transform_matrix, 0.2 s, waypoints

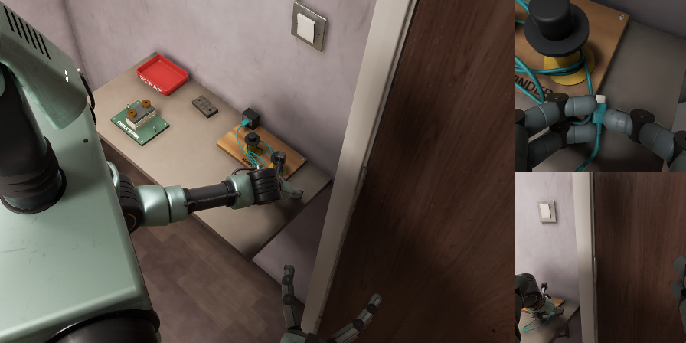R 411 -96 335, 70 71 7, 71 -70 4, 126, tips 0 -75 146, 12 74 147, -12 74 147. L 521 312 17, 42 42 -80, 71 -70 1, 4, tips 0 11 131, 12 -11 133, -12 -9 130. Base. Camera 134 -403 1195, 24 54 -81, 93 -37 2
right matrix: -0.075 0.712 0.698 0.411 -0.022 -0.701 0.712 -0.096 0.997 0.038 0.068 0.335; gripper: 0.126; thumb: 0.000 -0.075 0.146; index: 0.012 0.074 0.147; middle: -0.012 0.074 0.147
left matrix: 0.562 0.712 0.422 0.521 0.575 -0.702 0.420 0.312 0.595 0.007 -0.803 0.017; gripper: 0.004; thumb: 0.000 0.011 0.131; index: 0.012 -0.011 0.133; middle: -0.012 -0.009 0.130
base: 0.000 0.000 0.000

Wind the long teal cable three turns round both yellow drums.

right matrix: -0.076 0.712 0.699 0.411 -0.021 -0.702 0.712 -0.096 0.997 0.040 0.068 0.335
left matrix: 0.561 0.710 0.425 0.525 0.569 -0.704 0.425 0.323 0.601 0.003 -0.799 0.025; gripper: 0.000; thumb: 0.000 -0.007 0.118; index: 0.012 0.008 0.122; middle: -0.012 0.000 0.124
